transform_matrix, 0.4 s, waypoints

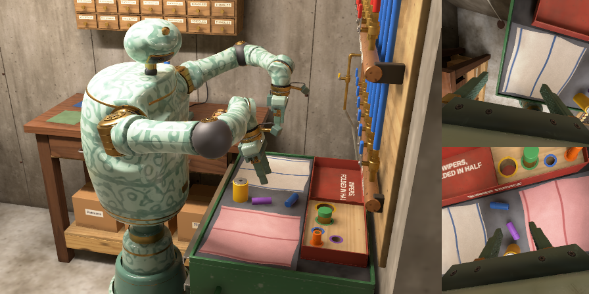R 425 -74 115, 36 0 -93, -1 -100 0, 56. L 422 261 140, 0 0 -100, 0 -100 0, 110. Base. Camera 587 -1311 771, -21 89 -41, 97 23 -1
right matrix: 0.935 -0.006 0.356 0.425 -0.005 -1.000 -0.002 -0.074 0.356 0.000 -0.935 0.115; gripper: 0.056
left matrix: 1.000 0.001 0.002 0.422 0.001 -1.000 0.002 0.261 0.002 -0.002 -1.000 0.140; gripper: 0.110
base: 0.000 0.000 0.000

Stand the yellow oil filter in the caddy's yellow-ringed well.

right matrix: 0.937 -0.006 0.348 0.344 -0.006 -1.000 0.001 -0.040 0.348 -0.003 -0.937 0.113; gripper: 0.061
left matrix: 1.000 0.001 0.003 0.423 0.001 -1.000 0.002 0.261 0.003 -0.002 -1.000 0.140
